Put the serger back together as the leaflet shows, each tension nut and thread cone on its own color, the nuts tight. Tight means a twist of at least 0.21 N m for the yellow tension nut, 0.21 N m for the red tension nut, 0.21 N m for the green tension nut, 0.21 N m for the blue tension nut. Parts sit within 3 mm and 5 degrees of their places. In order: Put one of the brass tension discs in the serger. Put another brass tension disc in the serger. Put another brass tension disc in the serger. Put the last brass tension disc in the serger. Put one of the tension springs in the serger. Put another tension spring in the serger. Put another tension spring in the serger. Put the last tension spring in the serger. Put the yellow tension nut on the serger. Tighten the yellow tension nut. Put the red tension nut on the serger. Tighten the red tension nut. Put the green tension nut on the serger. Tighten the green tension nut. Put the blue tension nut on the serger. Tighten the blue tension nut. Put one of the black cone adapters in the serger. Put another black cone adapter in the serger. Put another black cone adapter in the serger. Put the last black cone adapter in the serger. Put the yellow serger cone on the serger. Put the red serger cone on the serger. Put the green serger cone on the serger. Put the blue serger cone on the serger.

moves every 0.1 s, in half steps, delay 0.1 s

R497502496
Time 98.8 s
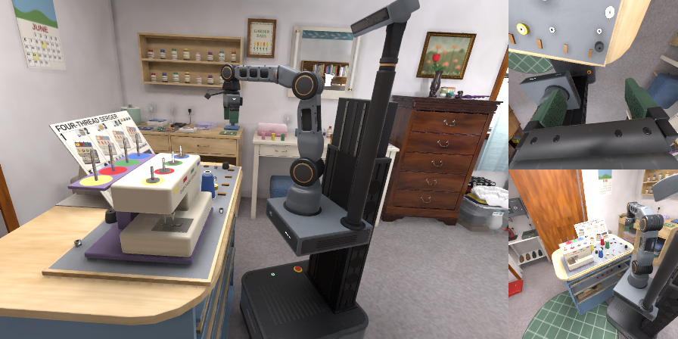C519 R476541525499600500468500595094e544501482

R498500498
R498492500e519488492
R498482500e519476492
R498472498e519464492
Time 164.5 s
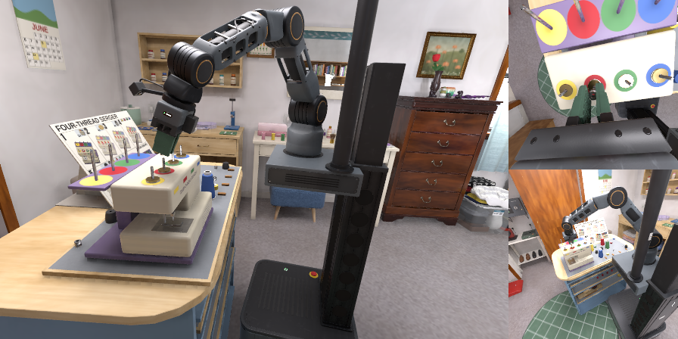C519 R450539385463593502504500600012e518463445

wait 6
R500502500
R500504500
R500508500
R500508500
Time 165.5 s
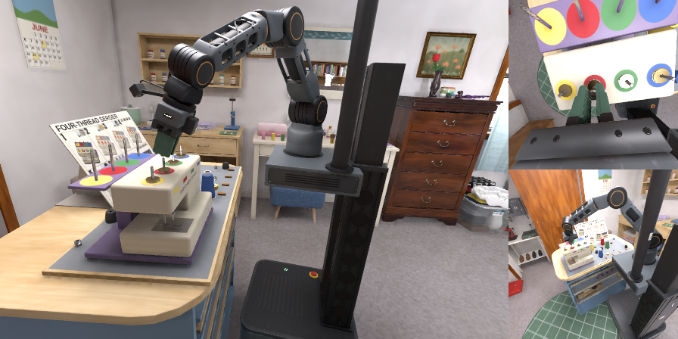C519 R450540385463593502504500600012e518463445

R500508500
R500508500
hold
hold
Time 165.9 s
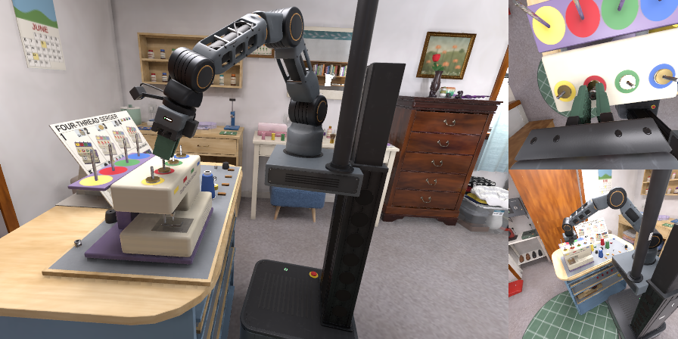C519 R450542385463593502504500600012e518464445

hold
R500510500
R500520500
R500524500
R500522500
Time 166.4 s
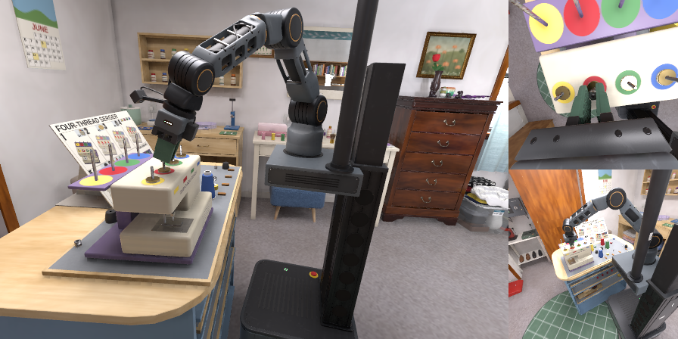C519 R450544385463593502504500600012e517465444

R502516502
R500510500500498500510
R500504500
hold
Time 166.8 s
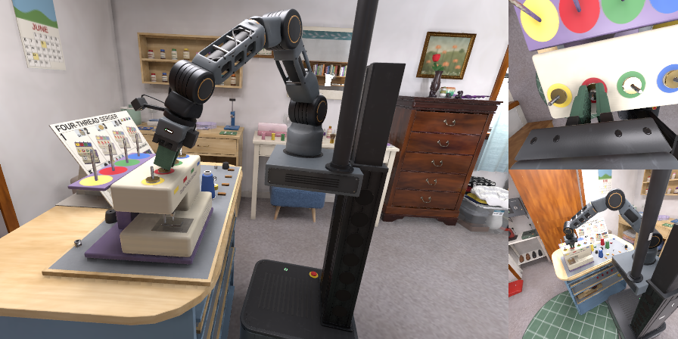C519 R450548385463593502503500600012e516465443

hold
hold
hold
hold
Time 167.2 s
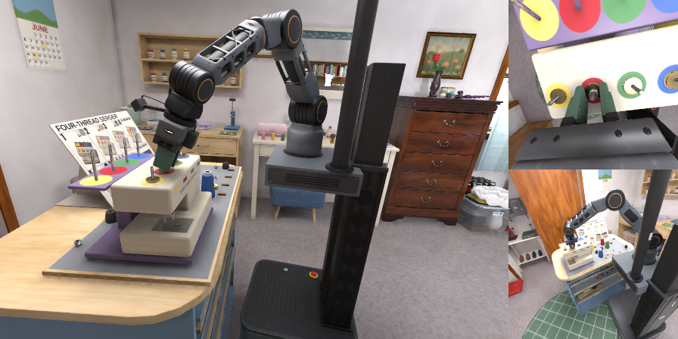C519 R450548385463593502503500600022e516465443

hold
R500480500
R500462502
R503452516
R504456534500502500506
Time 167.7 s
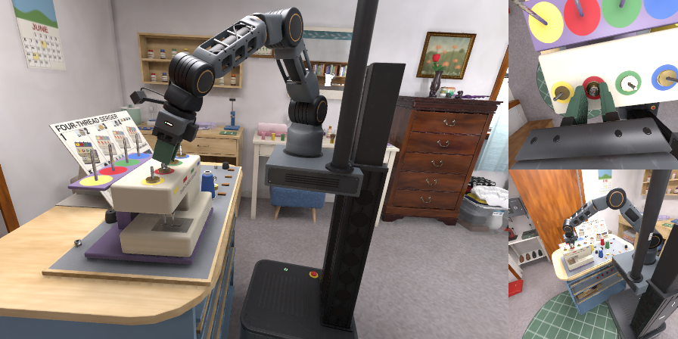C519 R450541386463593501503500600022e518463446

R506466562500500498500
R508476588499500494500
R512486606500500490500
R513492614500500490500
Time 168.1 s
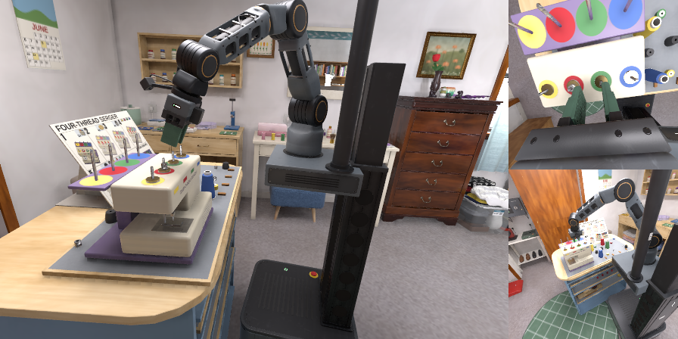C519 R452536403466594501504500600028e523454457

R514506615500500488500
R514516615500500488500
R513528612502500487500
R514536607502502487500
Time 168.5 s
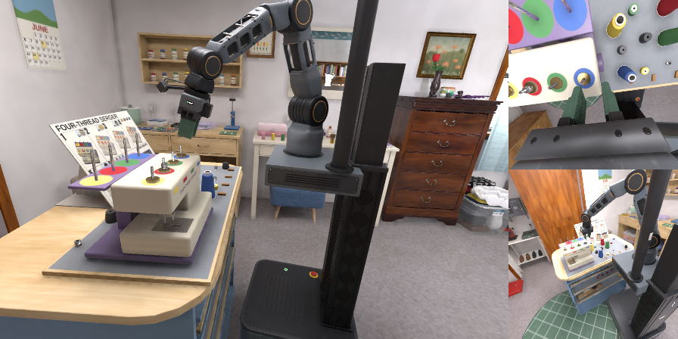C519 R454539427474597500503501600028e527449469

R514544605502502487500
R513548603500500488500
R513554603500500488500
R513558601500500488500
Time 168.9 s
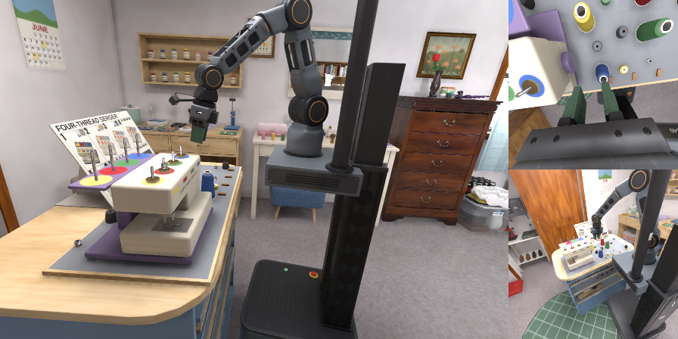C519 R457549449483598500504501600028e527448475

R512560597500500488500
R512564595502500487500
R512566593502500487500
R511568592500500490500
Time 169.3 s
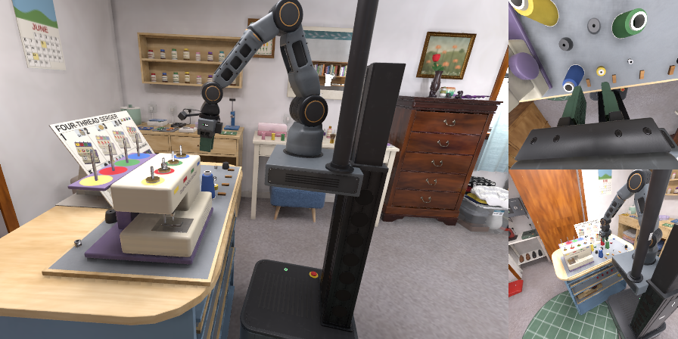C519 R460562469491600500503500600028e520450480

R511574590500502490500
R510578584502500489500
R509582571500500492500
R507584558501500494500
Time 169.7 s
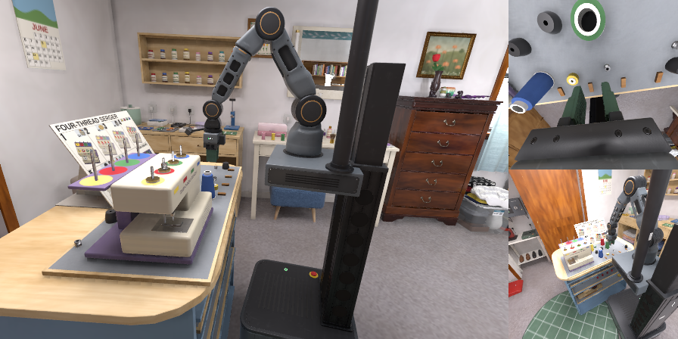C519 R462576485498600500503500600028e510455485

R505576536
R501560514
R500538502
R500520500
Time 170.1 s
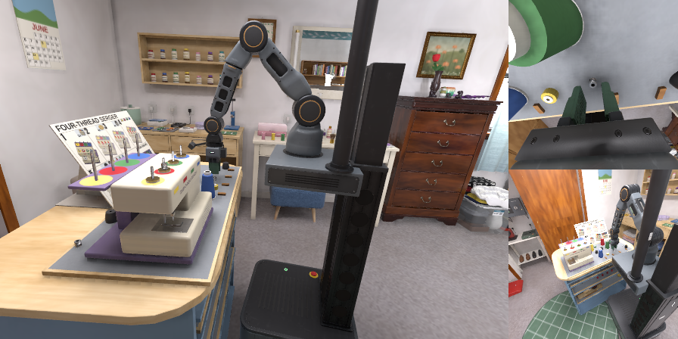C519 R463591492500600500504500600028e497465489

R500510500
hold
hold
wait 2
R500512498
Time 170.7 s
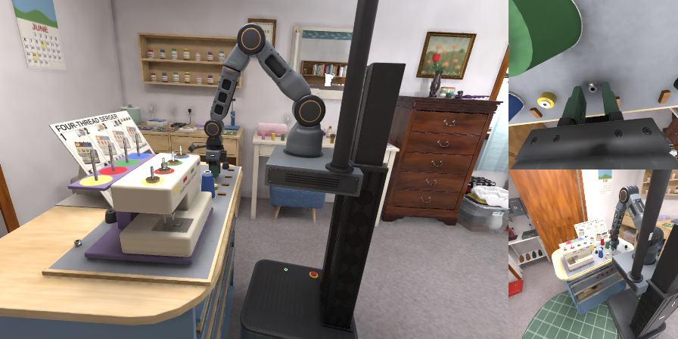C519 R463593492500600500504500600028e496466489

R500522498
R500526500
R498524500
R500518500
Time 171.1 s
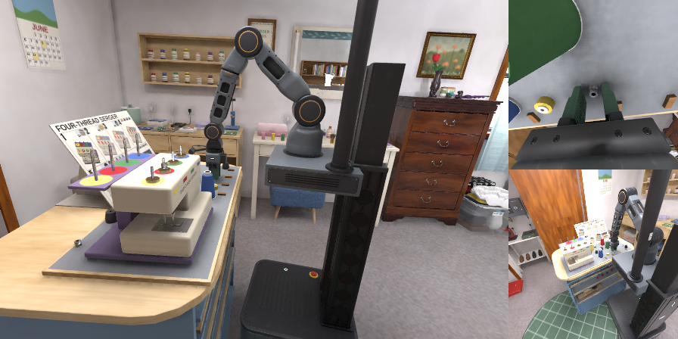C519 R463597491500600500504500600028e493469489

R500510500
R500504500
hold
hold
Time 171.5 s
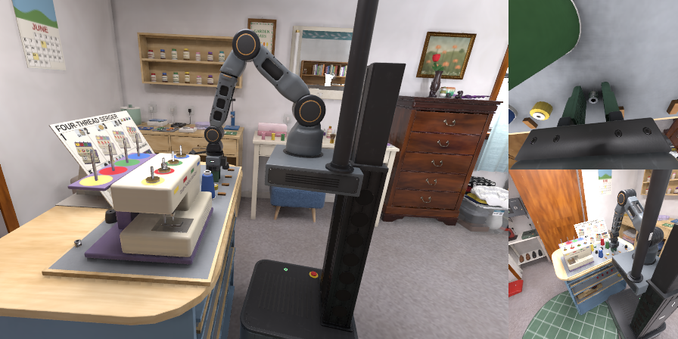C519 R463599491500600500504500600028e492470490

R500502500500500500472
hold
hold
hold
hold
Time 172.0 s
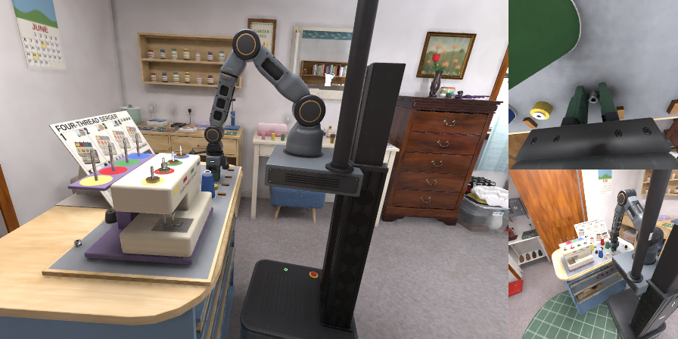C519 R462599491500600500504500600013e492470490

hold
hold
hold
R500484500
R500460500
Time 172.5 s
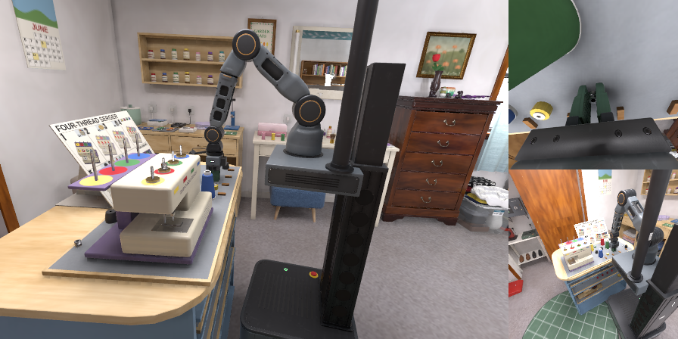C519 R463598491500600500504500600013e493469489

R499432494
R499412484
R496402468
R491398455
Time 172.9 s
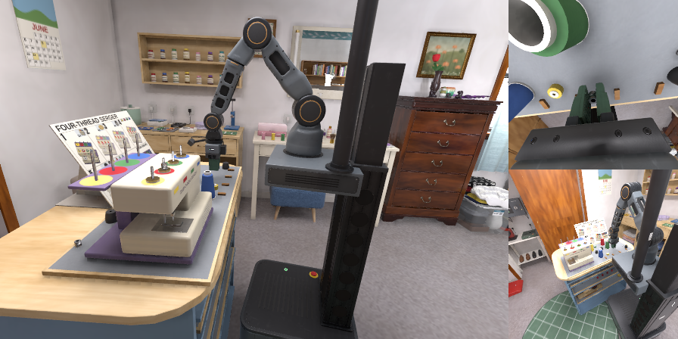C519 R462583489500600500504500600013e501461488

R491404441
R491410429
R488420417
R485428411
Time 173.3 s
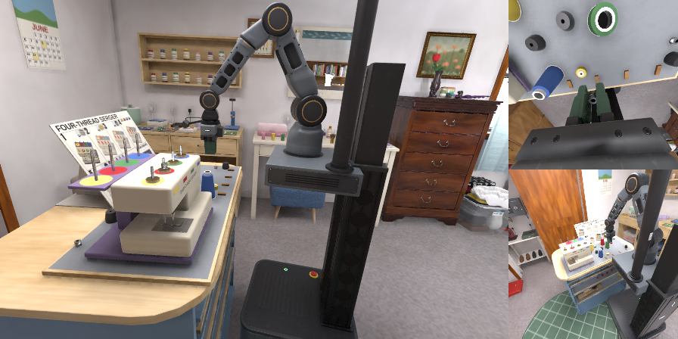C519 R460562474500600500504500600013e518451481

R486436405
R485442401
R485448397
R484452395
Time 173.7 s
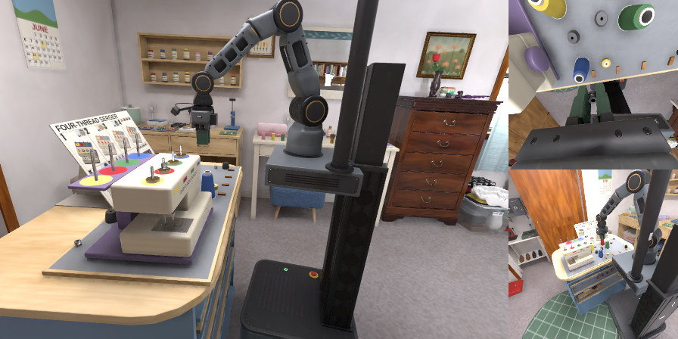C519 R457549454500600500504500600013e522449475

R486456393
R486460393
R486462393
R483464391
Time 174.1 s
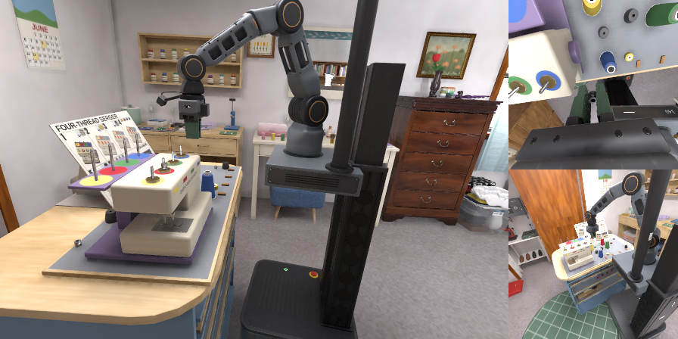C519 R455541434500600500504500600013e521451470

R483468389
R485476391
R487488401
R488502417
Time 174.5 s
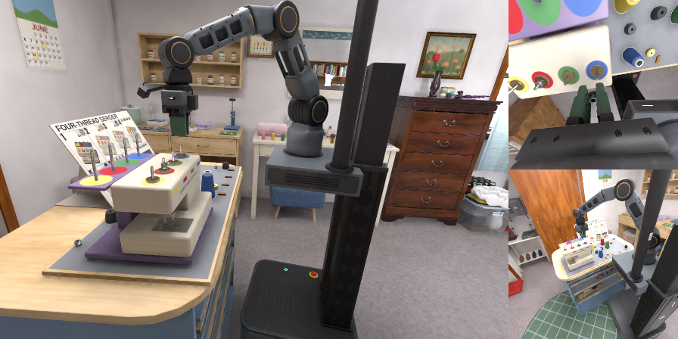C519 R452535411500600500504500600013e516456460

R492520445
R496532470
R498530488
R500520498
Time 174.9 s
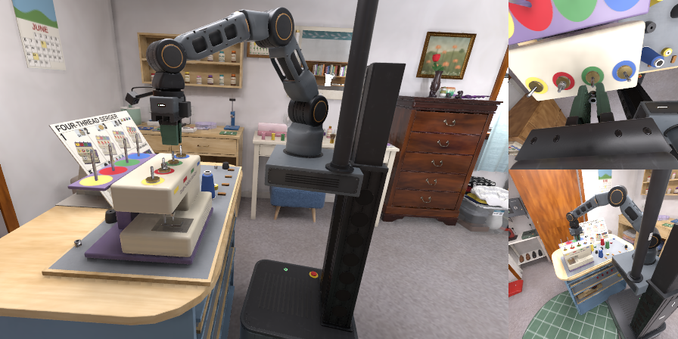C519 R450540401500600500504500600013e511463452

hold
R500504502
hold
hold
hold
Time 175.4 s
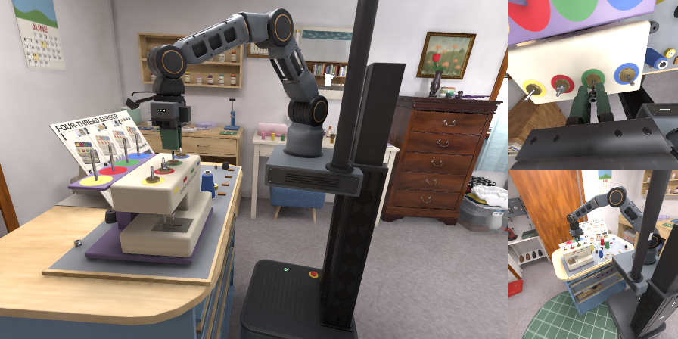C519 R450541401500600500504500600013e511463452

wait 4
R500502500
R500506500
R500510500
R500510500
R500508500
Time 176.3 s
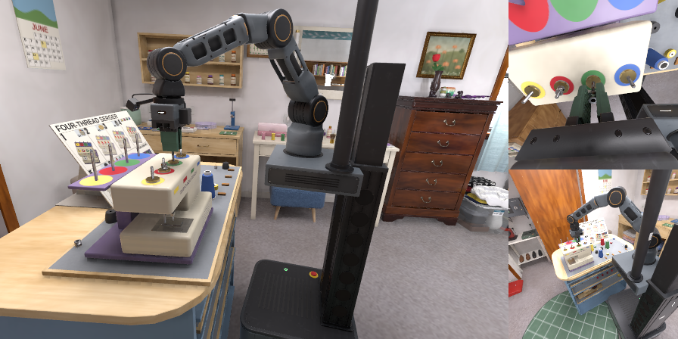C519 R450542401500600500504500600013e511463452

R500508500
hold
hold
hold
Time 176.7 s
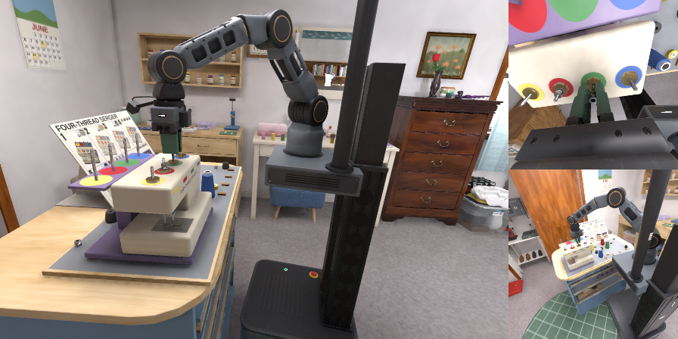C519 R450544401500600500504500600013e510464451

R500510500
R500520500
R500524500
R500522500
R500516502
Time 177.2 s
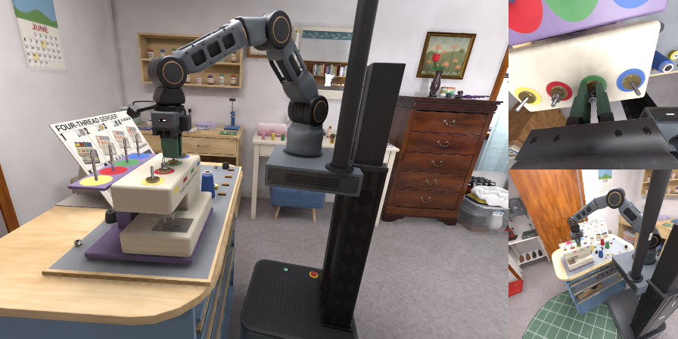C519 R450548401500600500504500600013e509465451

R500510500500500500510
R500504500500500500509
hold
hold
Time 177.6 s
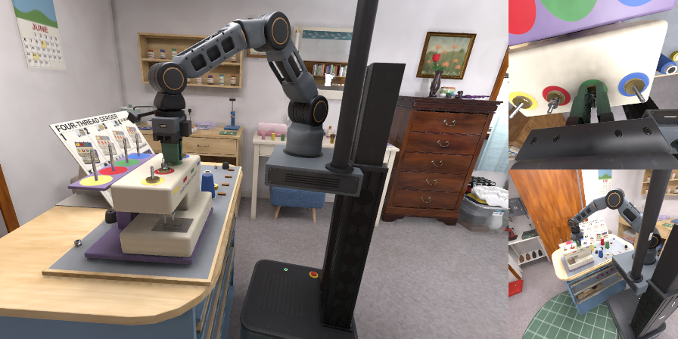C519 R450550401500600500504500600013e509465450

hold
hold
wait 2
R500482500
R500464502
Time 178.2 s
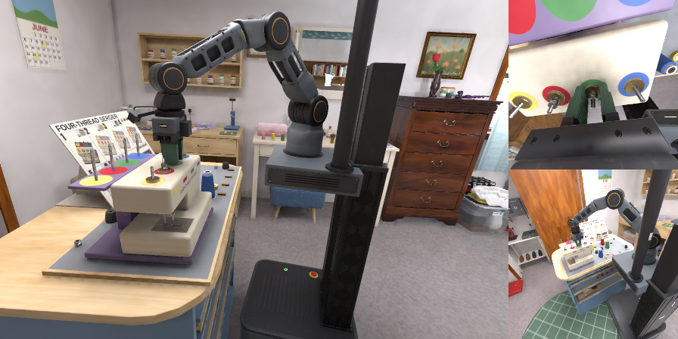C519 R450549401500600500504500600022e509465450

R500452508
R500454520500500500506
R503466546
R506480574
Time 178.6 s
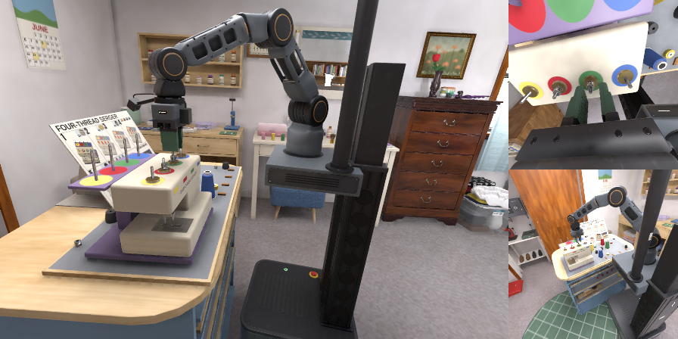C519 R450541403500600500504500600022e511462453

R506488595
R506494605
R507498611
R507502615
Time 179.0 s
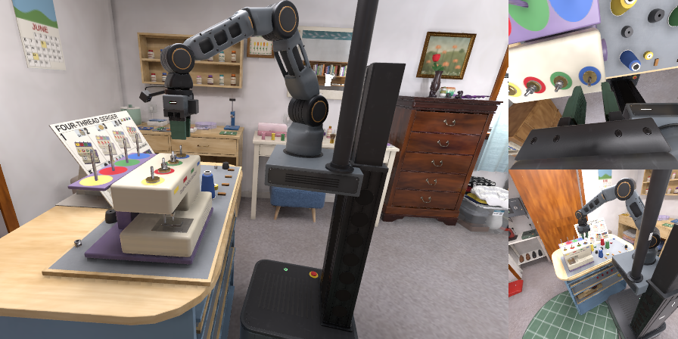C519 R451538424500600500504500600028e518453466

R507506615
R507512615
R507516613
R507522611
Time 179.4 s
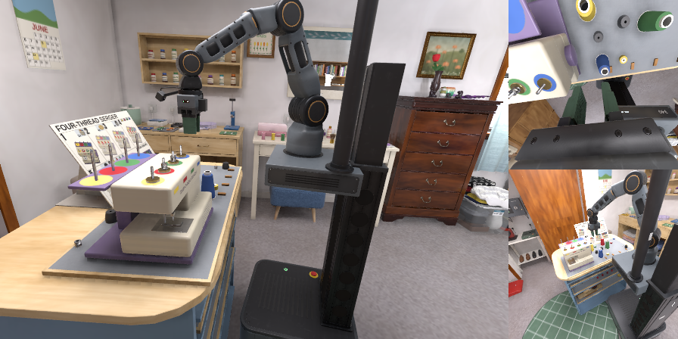C519 R453540448500600499504501600028e522449476

R506528609
R507532611
R506536609
R506542609
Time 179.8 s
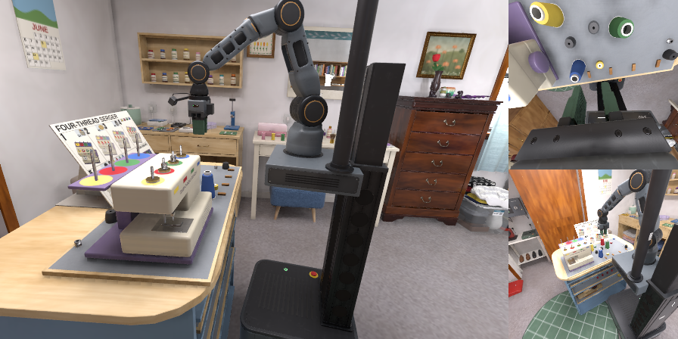C519 R454545468500600499504501600028e523448481

R506548605
R505552603
R505554601
R504558599
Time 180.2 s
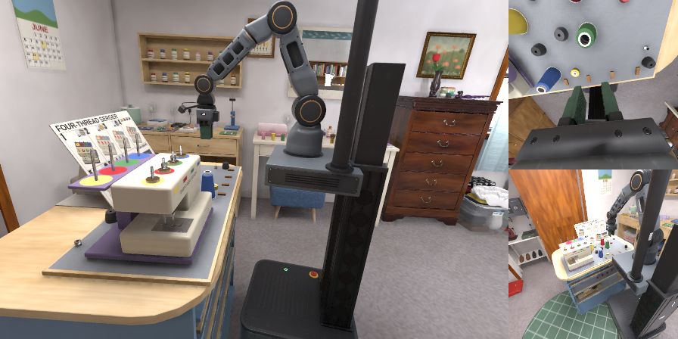C519 R456556493500600499504501600028e518450489

R504560597
R504564597
R505570593
R504574587
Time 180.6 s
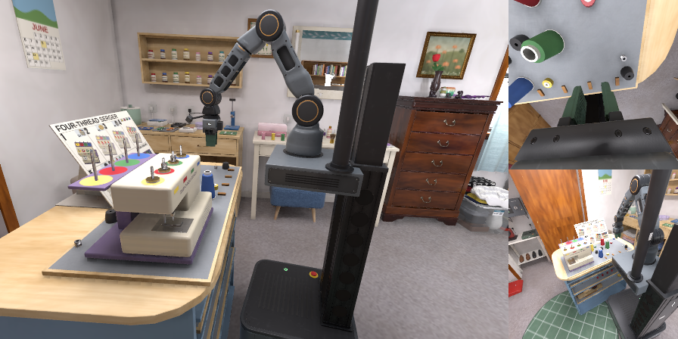C519 R457567511500600500504500600028e512455496

R504580575
R503584560
R501574536
R499560514
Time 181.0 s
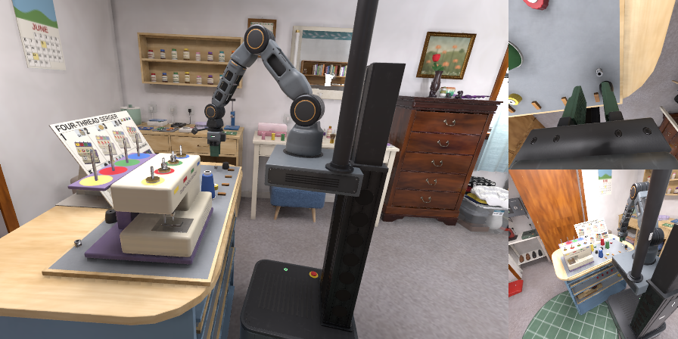C519 R458585527500600500504500600028e500466509

R498540502
R500524498
hold
R500504500
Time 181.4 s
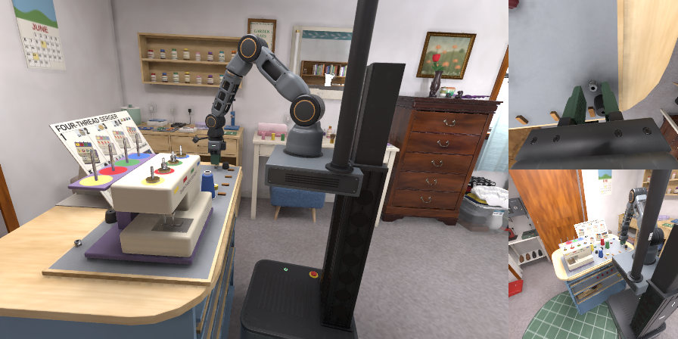C519 R458592528500600500504500600028e497470510

hold
hold
hold
R500510500
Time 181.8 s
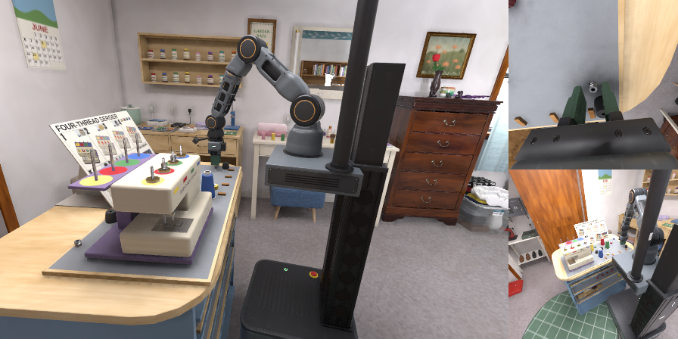C519 R458593528500600500504500600028e497470511

R500522500
R500526500
R502524500500498500500
R502516500
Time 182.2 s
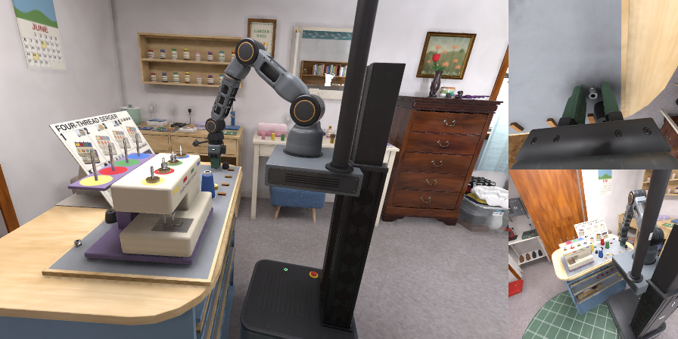C519 R458597528500600500503500600028e495474512

R500510500
hold
R500502500
R500502500500500500472
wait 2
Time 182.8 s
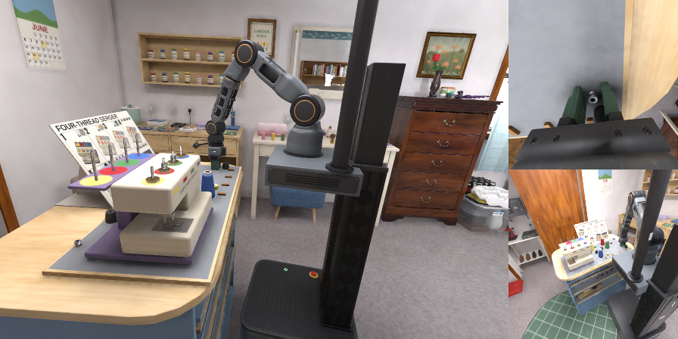C519 R458599528500600500503500600028e494474512

hold
hold
hold
hold
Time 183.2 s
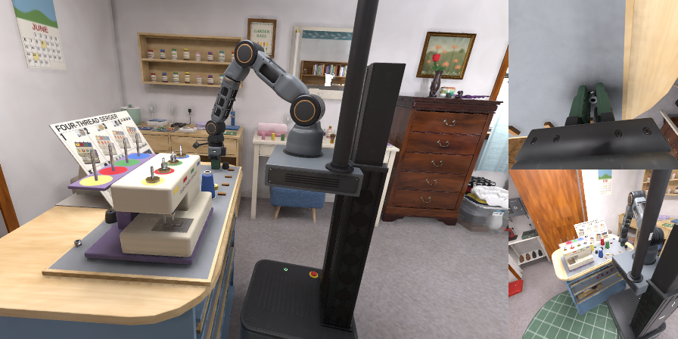C519 R458599528500600500503500600013e494474512

hold
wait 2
R500484500
R500462498
R499436484
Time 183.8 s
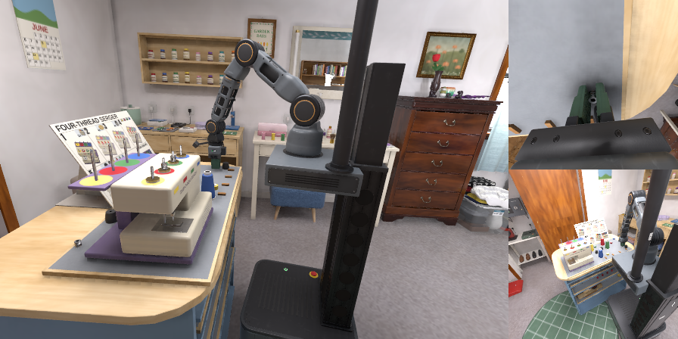C519 R458595528500600500503500600013e496472511

R498420468
R496416446
R495420430
R494428416
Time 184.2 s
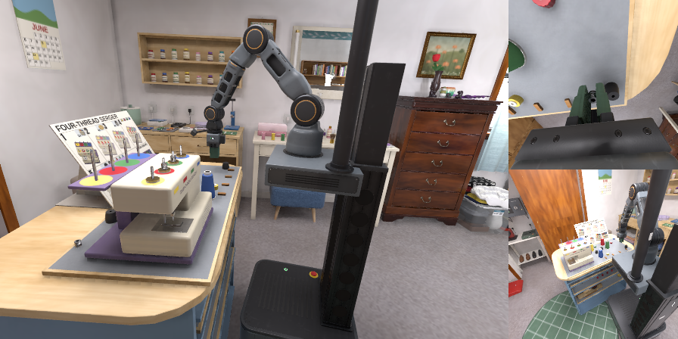C519 R457578518500600501503499600013e505460502

R493434408
R492442404
R491446400
R493450398
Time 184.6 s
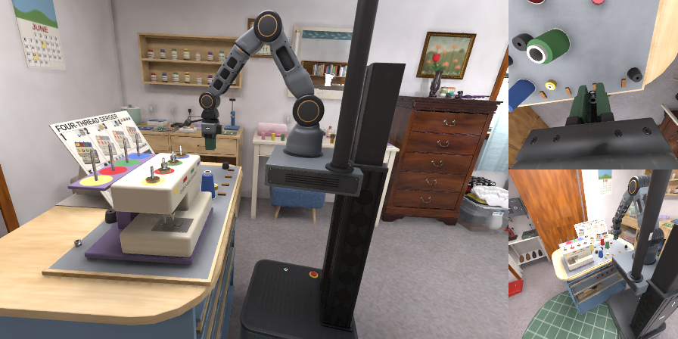C519 R456565498500600501503499600013e513453491

R493454398
R492456396
R490458394
R490460394
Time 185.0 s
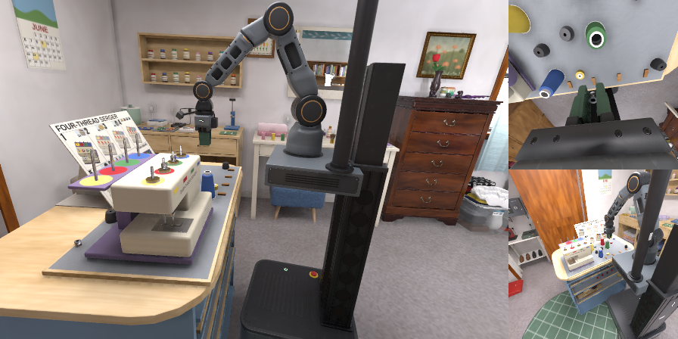C519 R455557479500600501503499600013e517451484

R492462394
R492462392
R492462392
R492464392
